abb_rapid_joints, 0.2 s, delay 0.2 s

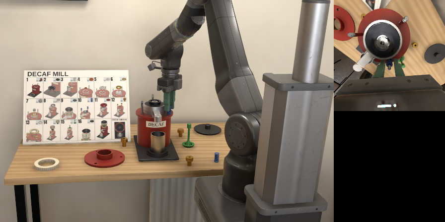R joints -23 38 84 0 59 -26, 550 140 169, 0 0 -100, 76 -65 0, 25. Torso joints 491. Base. Camera -926 435 652, 93 -18 -32, -18 -98 3
MoveAbsJ [-23.3,37.5,83.7,-0.2,58.8,-25.9], vmax, fine, tool0;
g_MoveTo 24.6;
Set_torso [490.8];
Set_base [0.0,0.0,0.0];

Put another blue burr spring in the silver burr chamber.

MoveAbsJ [-23.3,36.2,82.9,-0.2,61.0,-25.9], vmax, fine, tool0;
g_MoveTo 31.7;
Set_base [0.1,0.0,0.0];
